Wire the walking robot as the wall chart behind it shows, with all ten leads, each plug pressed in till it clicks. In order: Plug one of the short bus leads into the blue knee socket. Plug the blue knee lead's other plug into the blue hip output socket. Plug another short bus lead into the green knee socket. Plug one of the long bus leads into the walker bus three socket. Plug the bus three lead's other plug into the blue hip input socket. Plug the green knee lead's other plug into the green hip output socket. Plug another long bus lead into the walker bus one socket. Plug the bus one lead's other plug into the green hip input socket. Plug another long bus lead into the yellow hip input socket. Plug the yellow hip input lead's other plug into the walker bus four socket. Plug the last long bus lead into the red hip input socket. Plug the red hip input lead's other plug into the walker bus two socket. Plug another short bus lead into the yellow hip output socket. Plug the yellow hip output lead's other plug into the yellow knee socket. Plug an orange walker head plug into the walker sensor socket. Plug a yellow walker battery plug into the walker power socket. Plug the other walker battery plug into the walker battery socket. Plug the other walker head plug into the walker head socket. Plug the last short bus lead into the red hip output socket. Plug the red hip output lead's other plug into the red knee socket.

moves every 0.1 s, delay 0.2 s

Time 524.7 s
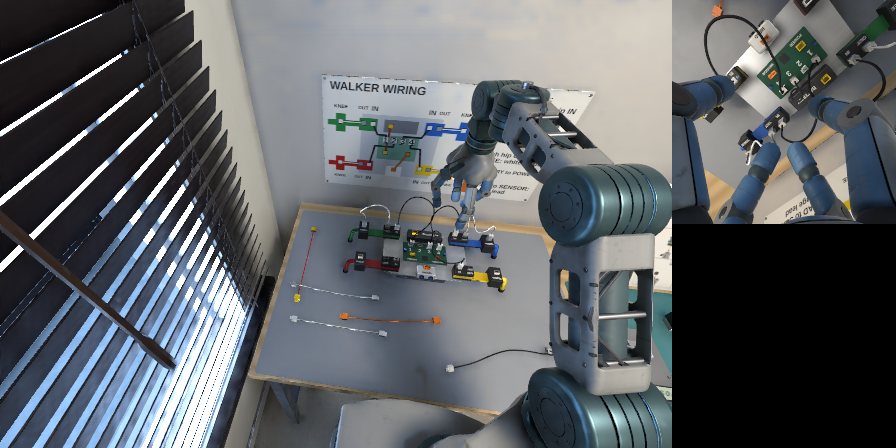C549 R574640386500600500510500599069t500430657i539500663m500518657r482500658e579569313

R497499455499473500500i486500496e505486460
R497500453499471500500i489500497e505488457
R496504454499471500500
R496509455499471500500i497500499
R497514458499472500500
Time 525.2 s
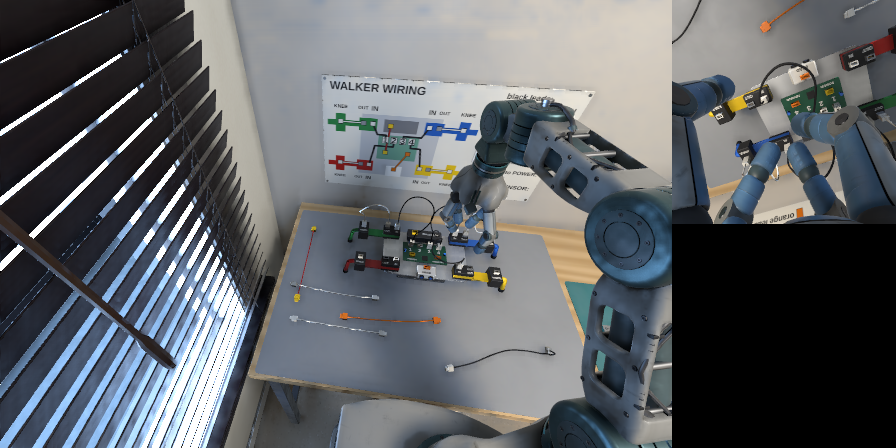C549 R572640365500600501465500594069t500430657i520500658m500518657r482500658e581562291

R497518459499473500500
R497520461499473501500
R497522462499473501500
R497522462499473500500
R497522462500474500500
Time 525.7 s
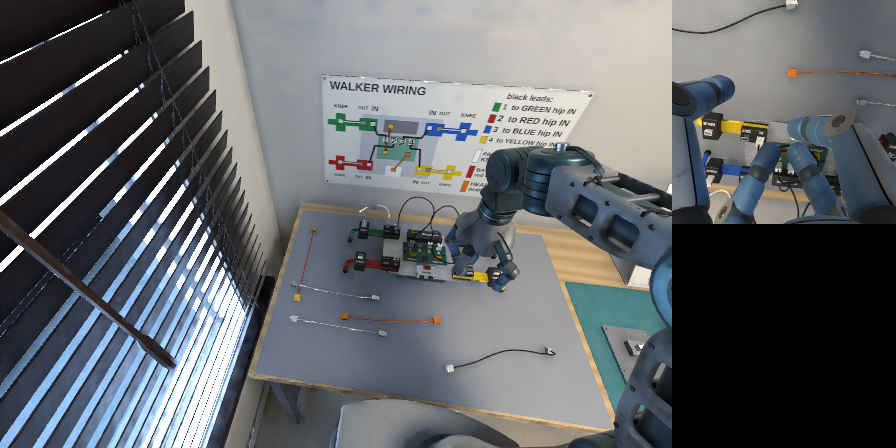C549 R570650340500600500420500560069t500430657i518500658m500518657r482500658e582557275

R497522462500474500500
R497523461499473500500
R497523462499473500500
R497523463500474500500
R498525468500478500500e496501489
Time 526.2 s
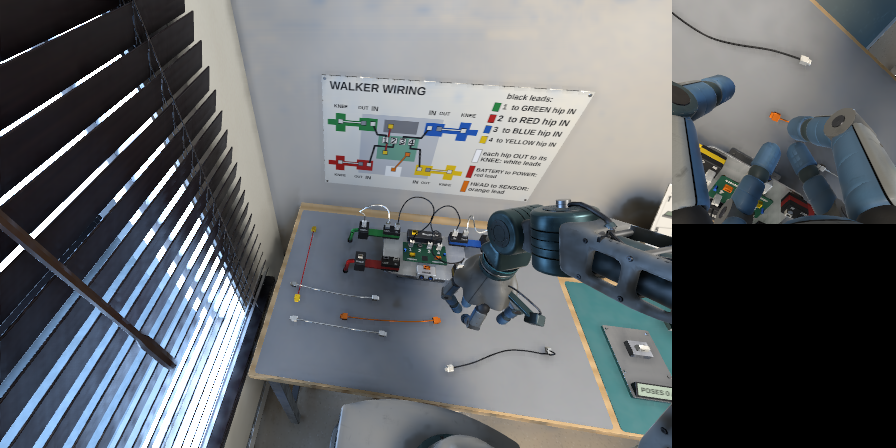C549 R568662322500600500402500519069t500430657i518500658m500518657r482500658e581555263

R498529476500484500500
R498533486499490500500
R499535494500495500500
R500536498
R501536498500500500500
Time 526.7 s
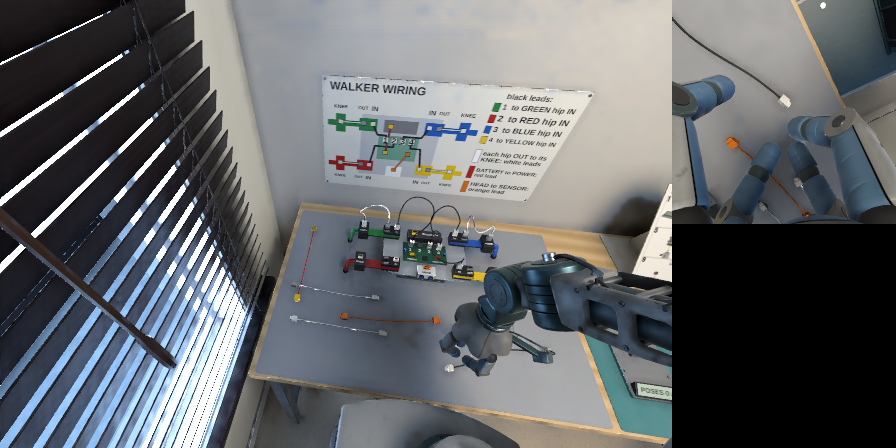C549 R567679309500600500401500487069t500430657i518500658m500518657r482500658e579557266

R501533500
R500529501e493516522
R500518500
R500507499
hold
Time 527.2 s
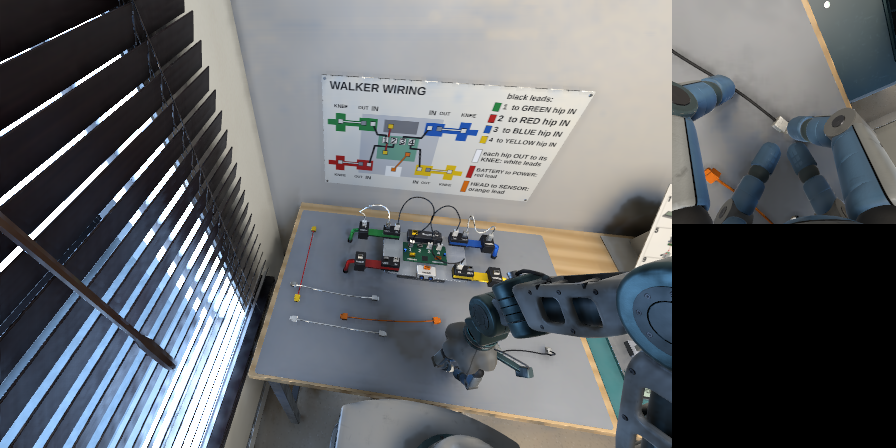C549 R567695308500600499401500487069t500430657i518500658m500518657r482500658e575564280

hold
R502504503500498500500
R504508505500496500500
R503509505
R501508502501499500500
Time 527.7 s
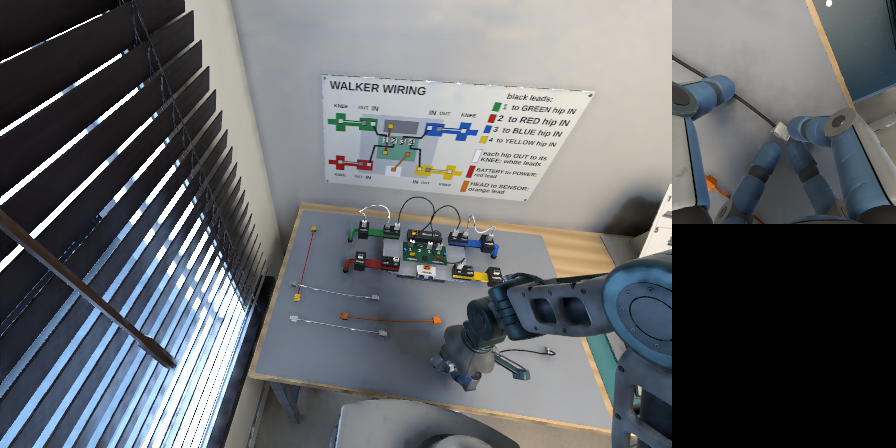C549 R568697309500600499401500484069t500430657i518500658m500518657r482500658e575566282

R500506500
R500505499
R498504499
R498504499m500501501
R499504499
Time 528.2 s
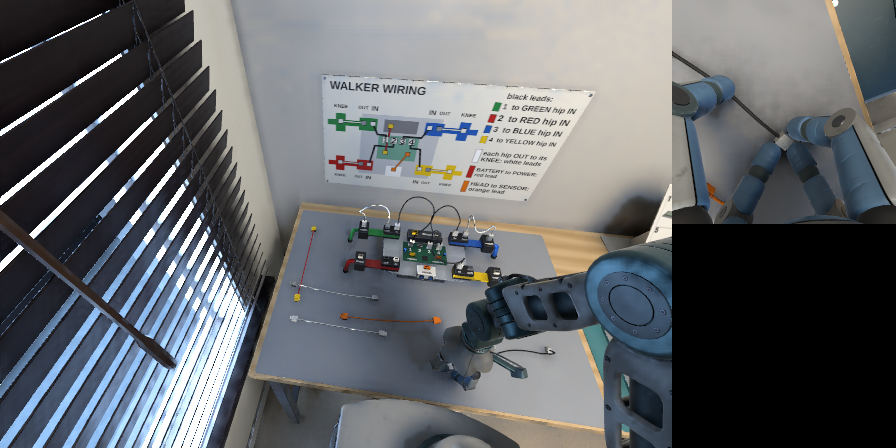C549 R568700310500600500401500483069t500430657i518500658m500517657r482500658e575568284

R500504499m500503502r502500499
R500504499m500505503
Rm500507504r503500499
Rm500508504
Rm500508503r504500498
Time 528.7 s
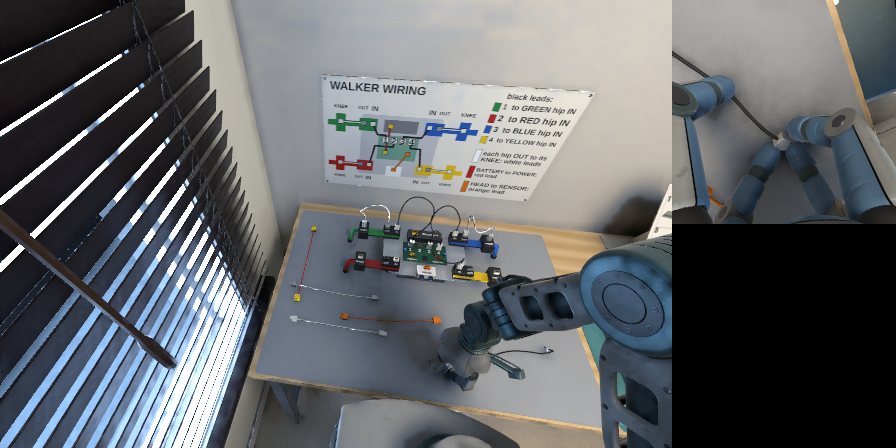C549 R568701310500600501401500483068t500429657i518500657m500517657r482500658e574568285

hold
Ri494500500m500502500r506500500
hold
Rm500502500
Ri496500499
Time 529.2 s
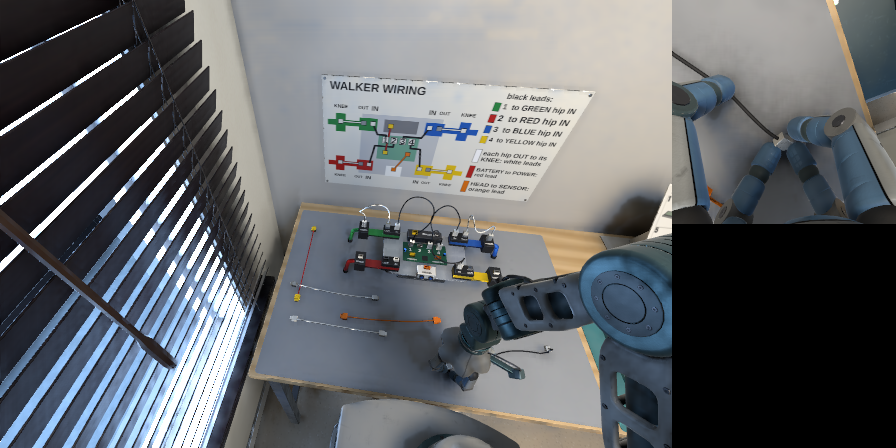C549 R568701310500600500401500483069t500429657i517500658m500518657r483500658e574568285

Ri496500499
Ri497500499m500499500
hold
hold
hold
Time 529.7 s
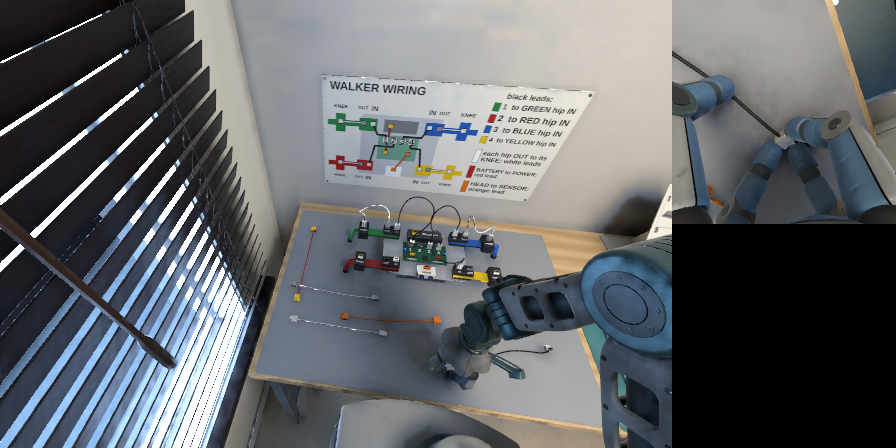C549 R568700310500600501401500483070t500429657i516500659m500519657r483500659e574568285

hold
hold
R500499500
R500493499
R498487499m500499500
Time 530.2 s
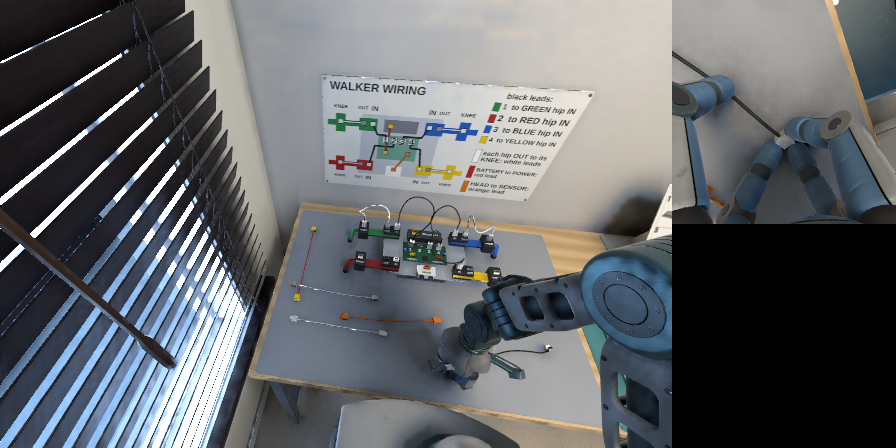C549 R568700310500600501401500483070t500429657i516500659m500519657r484500659e574568285

R494482499500502500500i496500499m500498500r504500499
R488474498500504500500
R481467497500506500500i495500499m500498500
R469466498500509500500r505500499
R458469500499510500500i495500499
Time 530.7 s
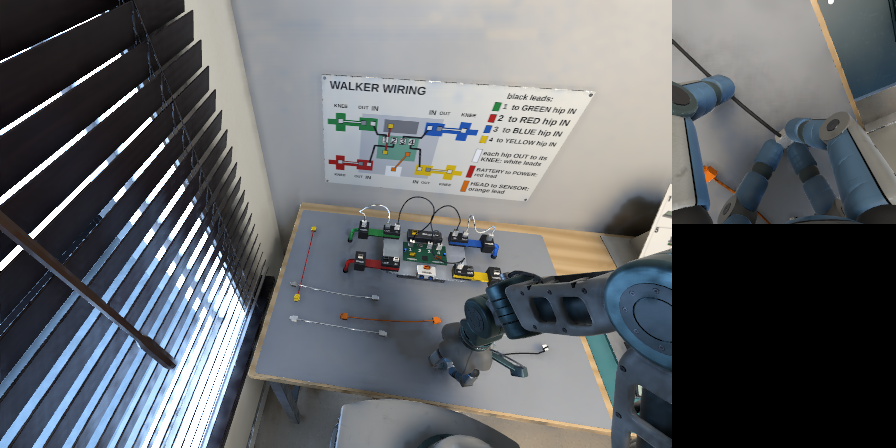C549 R564690309500600501401500487069t500429657i515500659m500518658r486500659e575560274

R448478504499510501500
R442487505499510501500e483498516
R440491506499510500500e479498528
R439492507500510500500e476498531
R440491507500510501500e473500529
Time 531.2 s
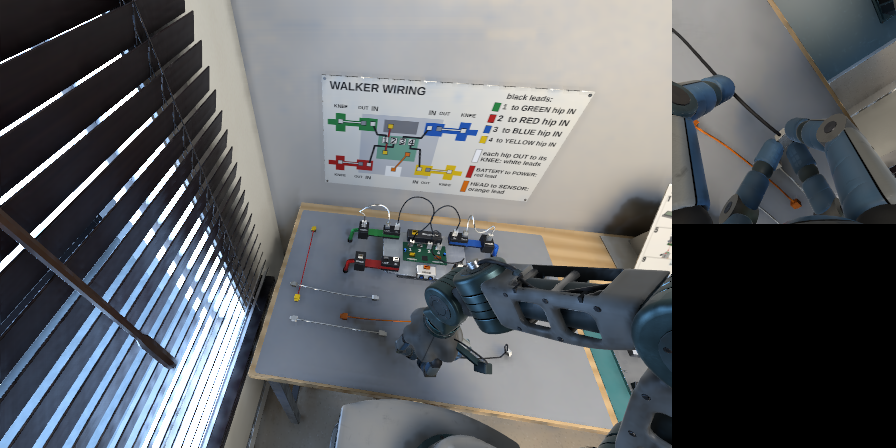C549 R539678310500600500400500505068t500429657i515500660m500517658r486500660e567558277

R443491508500512501500e472503524
R456492516500517501500e476506519
R472493524500523501500e484508515
R494494530500526501500
R512496533500527500500
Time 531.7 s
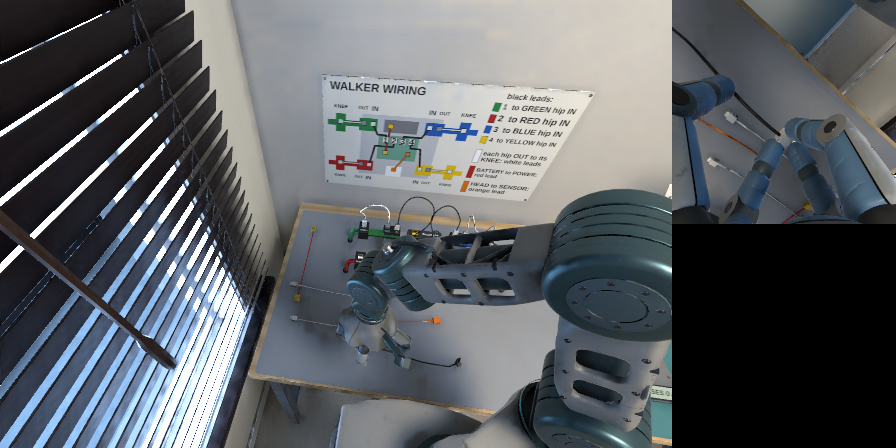C549 R512674317500600500405500531068t500429657i515500660m500517658r486500660e555559288

R521497533500527500500
R522497532501526501500
R522497532501526501500
R522498533501526500500
R522498532500525500500
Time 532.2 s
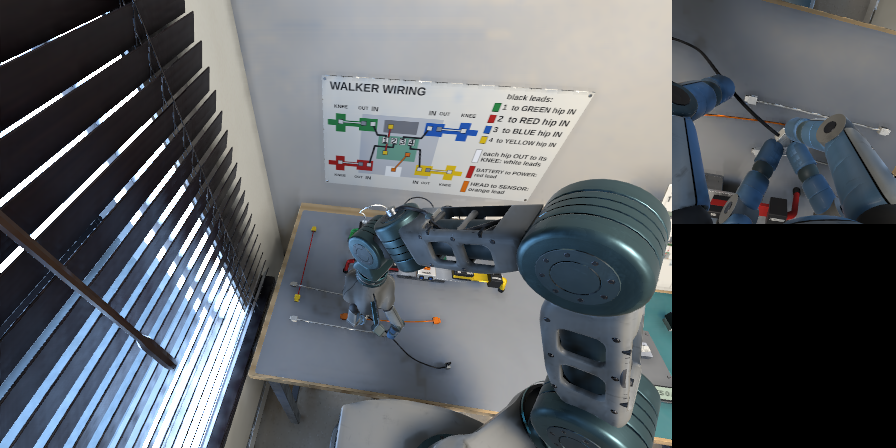C549 R520671336500600500435500576068t500429657i515500660m500517658r486500660e558561294

R521498530500523500500
R521499527500522500500
R520500526501521500500
R519500526501520500500
R519500526500520500500
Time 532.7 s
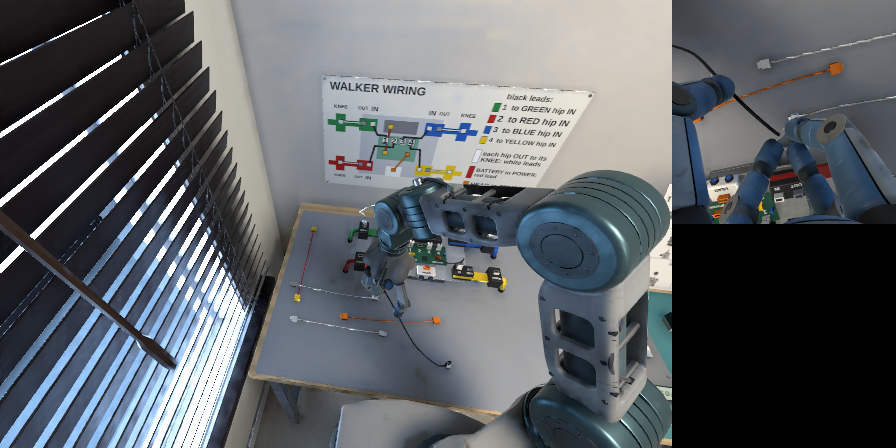C549 R530671350500600500470500595068t500429657i515500660m500517658r486500660e562563301

R520500526500520500500
R521500525500519500500
R522501521501516500500e508507509
R523503516501511499500e508507506
R524504511500507499500e509505504
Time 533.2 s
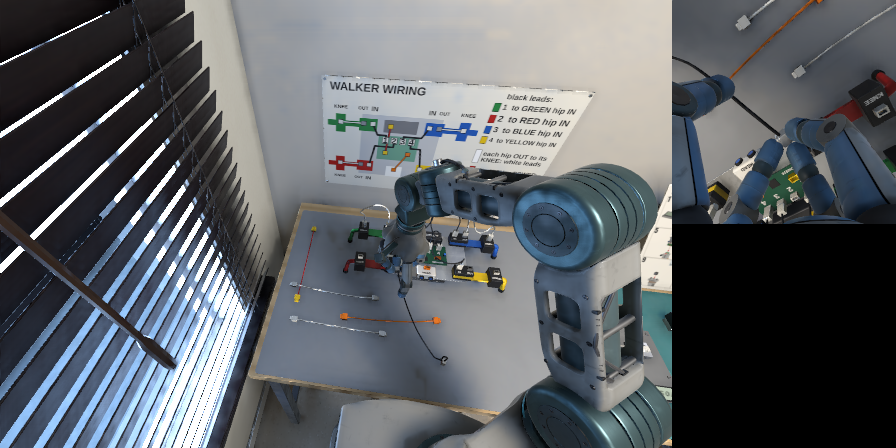C549 R541671363499600500505500600068t500429657i515500660m500517658r486500660e566567308

R525505508500503500500e510503505
R525506506e511504503
R525505505501501500500
R525505505
R522505504500500500500
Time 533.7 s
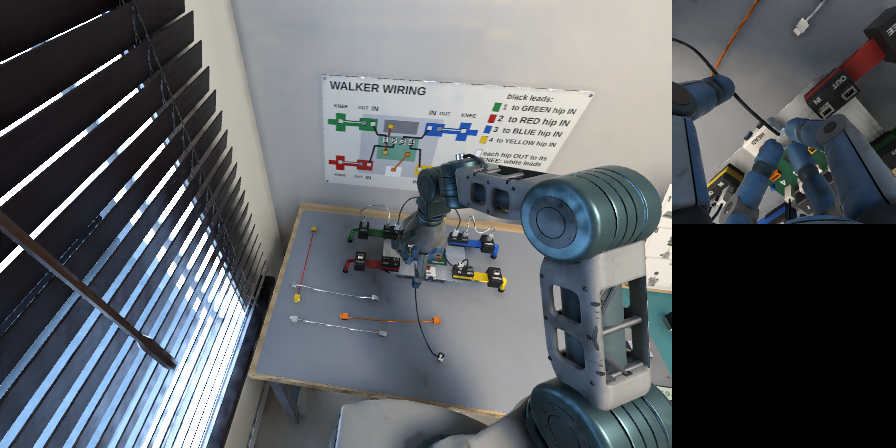C549 R554673368500600500514500599068t500429657i515500660m500517658r486500660e571569310

R513503503
hold
R500500500
hold
hold
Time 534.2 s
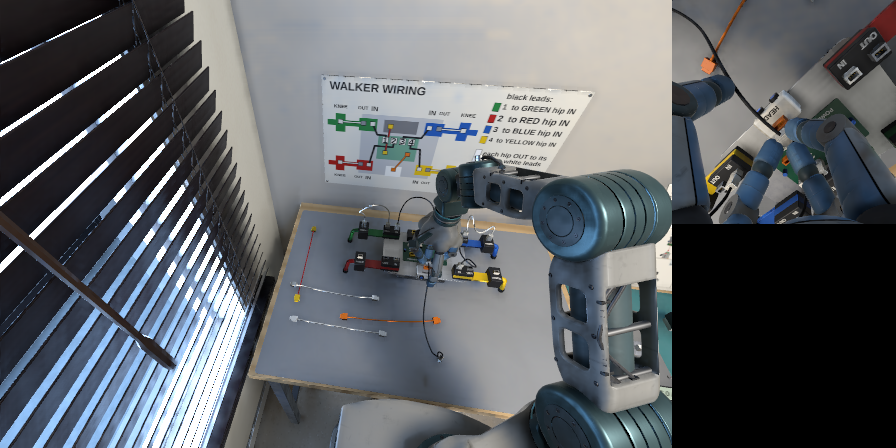C549 R561675370500600500515500599068t500429657i515500660m500517658r486500660e574570311

hold
Ri491500496m500501500r508500496
Ri488500494r510500495
Ri486500493r513500494
Rr514500493
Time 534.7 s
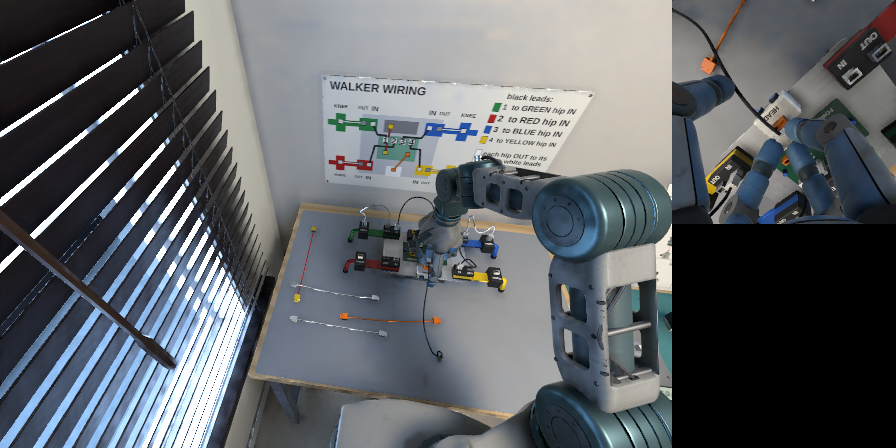C549 R561675370500600500515500599069t500429657i514500660m500517658r486500660e574570311

Ri486500493
hold
hold
hold
hold
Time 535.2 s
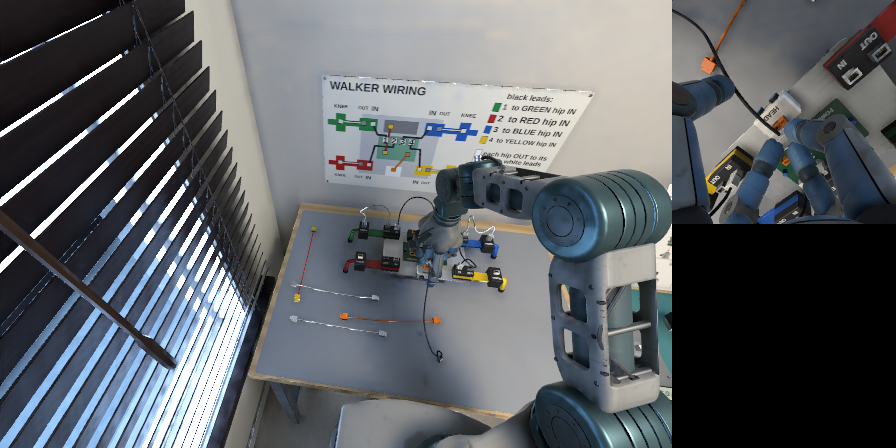C549 R561675370500600500515500599069t500429657i514500659m500518658r486500660e574570311

R500505500
R500510500
R500511500
R500508500
R500507500
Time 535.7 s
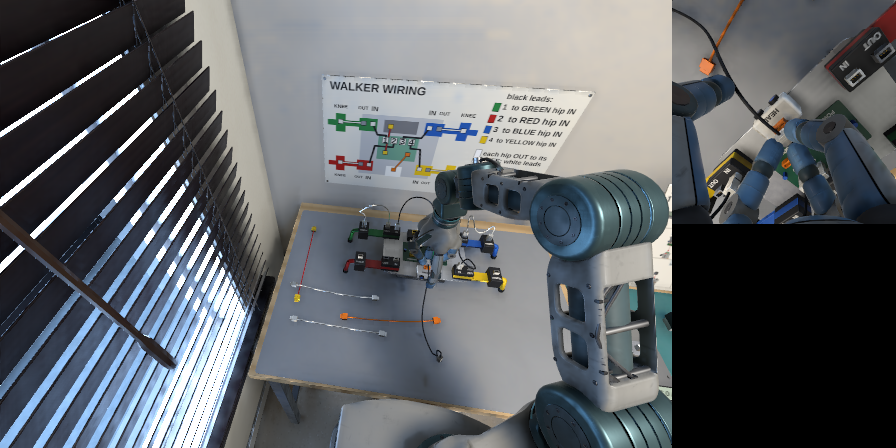C549 R561678370500600500515500599069t500429657i513500659m500518658r486500660e573571312

R500508501
R500508500i496500498r506500497
R500508499i494500497r510500495
R500507498i491500496r513500493
R499505498i488500494r514500493
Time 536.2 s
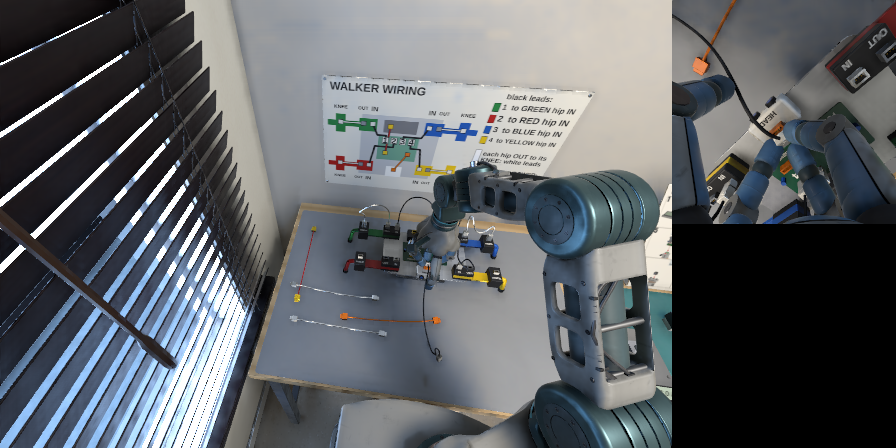C549 R562680371500600501515499599069t500429657i513500659m500518658r486500659e573572313

R499501498499500500500
R500495499i487500494
R500490498
R500487497500502500500
R499490494500510500500
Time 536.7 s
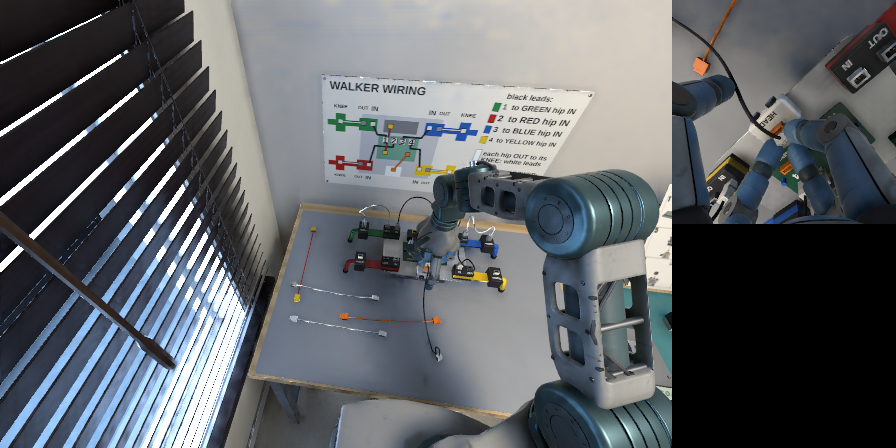C549 R561677370500600500515500599069t500429657i513500659m500518658r486500659e573571312

R498494492500520500500
R497498491500524500500
R495499493500525500500
R494500495500525500500
R494500496500523500500
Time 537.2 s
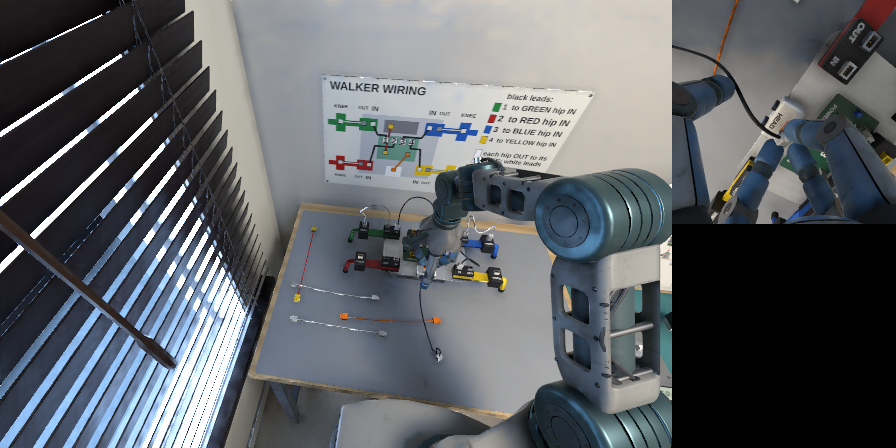C549 R560675367500600500543500590069t500429657i513500659m500518658r486500659e573568309

R497500498500514500500e500501496
R499500499
hold
hold
hold
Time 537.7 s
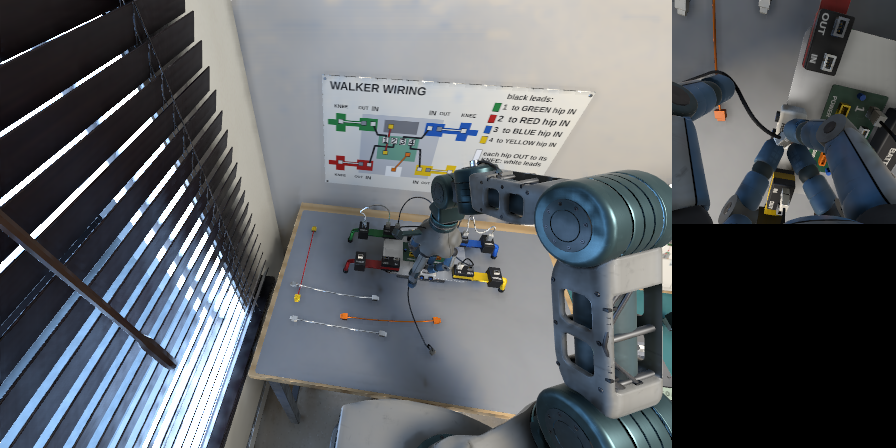C549 R558675365500600500565500576069t500429657i513500659m500518658r486500659e572568308

hold
hold
hold
hold
hold
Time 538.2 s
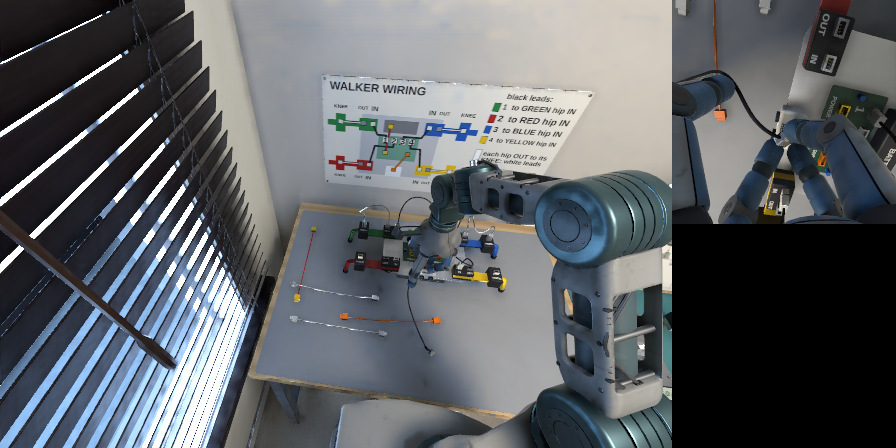C549 R558675365500600500565500576069t500429657i513500659m500518658r486500659e572568308

R500500500500501500500
hold
hold
hold
hold
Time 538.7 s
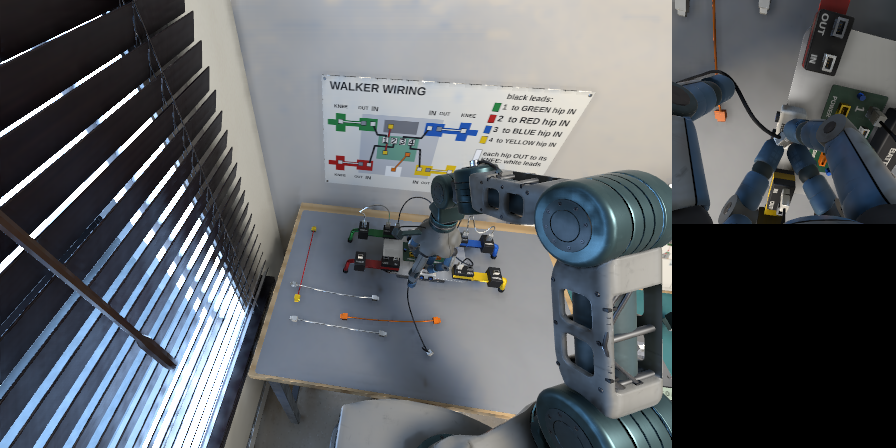C549 R558675365500600500565500576069t500429657i513500659m500518658r486500659e572568308

R501500500500491500500
R502500500500482500500
R504499499500474500500
R505499499500468500500
R505500499500466500500
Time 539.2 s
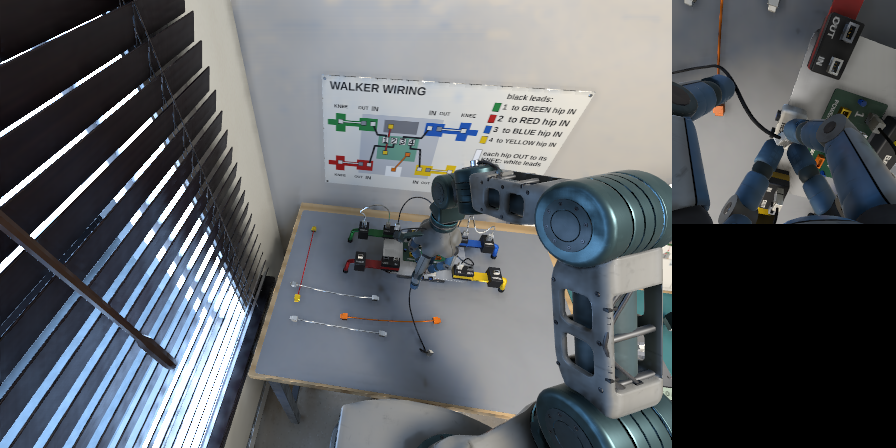C549 R559675365500600500546500589069t500429657i513500659m500518658r486500659e573568308

R504500500499466500500
R504500500499466500500
R504500499500466500500
R504500499500471500500
R503500499500478500500
